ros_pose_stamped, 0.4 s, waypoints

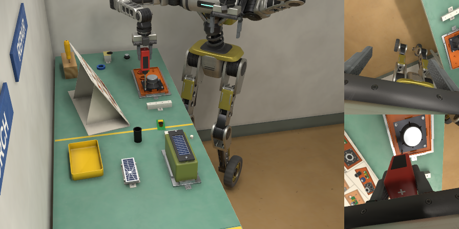R 416 -186 207, 1 -1 -100, -66 75 -1, 42. L 355 191 386, 0 0 -100, 0 -100 0, 110. Base. Camera 2006 805 1090, -74 -39 -54, -47 88 1
right_pose: {position: {x: 0.4159, y: -0.1860, z: 0.2071}, orientation: {x: -0.356, y: 0.935, z: -0.004, w: 0.002}}
right_gripper: {position: 0.0419}
left_pose: {position: {x: 0.3549, y: 0.1909, z: 0.3855}, orientation: {x: 1.000, y: 0.001, z: 0.000, w: 0.001}}
left_gripper: {position: 0.1100}
base: {forward: 0.0000, left: 0.0000, turn_left: 0.000}

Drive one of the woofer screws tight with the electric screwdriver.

right_pose: {position: {x: 0.4158, y: -0.1863, z: 0.2011}, orientation: {x: -0.355, y: 0.935, z: -0.003, w: 0.002}}
right_gripper: {position: 0.0321}
left_pose: {position: {x: 0.3558, y: 0.1907, z: 0.3857}, orientation: {x: 1.000, y: 0.001, z: 0.000, w: 0.001}}
base: {forward: 0.0003, left: 0.0000, turn_left: 0.000}
